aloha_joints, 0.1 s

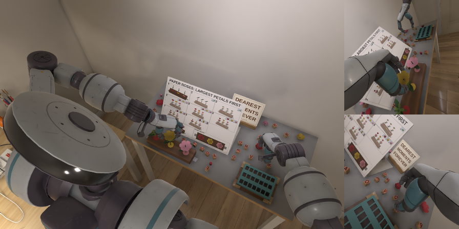R joints 57 78 -56 113 68 -42 11, 617 -392 110, 0 0 -100, 90 44 0, 61, tips 21 17 154, 34 99 155, 9 99 154. L joints 106 53 -111 138 40 -49 53, 474 47 150, 2 -1 -100, -65 76 -2, 50, tips 22 -23 154, 34 -94 155, 9 -94 155. Torso joints 509. Base. Camera -5 -331 1200, 46 33 -82, 49 -87 -8
[1.842, 0.929, -1.934, 2.408, 0.701, -0.852, 0.924, 0.42, 0.022, -0.023, 0.154, 0.034, -0.094, 0.155, 0.009, -0.094, 0.155, 0.996, 1.355, -0.971, 1.969, 1.184, -0.734, 0.187, 0.52, 0.021, 0.017, 0.154, 0.034, 0.099, 0.155, 0.009, 0.099, 0.154, 0.509, 0.000, 0.000, 0.000]

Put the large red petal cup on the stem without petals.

[1.842, 0.931, -1.935, 2.407, 0.702, -0.849, 0.920, 0.41, 0.022, -0.024, 0.154, 0.034, -0.093, 0.155, 0.009, -0.094, 0.155, 1.000, 1.355, -0.968, 1.963, 1.195, -0.738, 0.176, 0.52, 0.021, 0.017, 0.154, 0.034, 0.099, 0.155, 0.009, 0.099, 0.154, 0.509, 0.000, 0.000, 0.000]
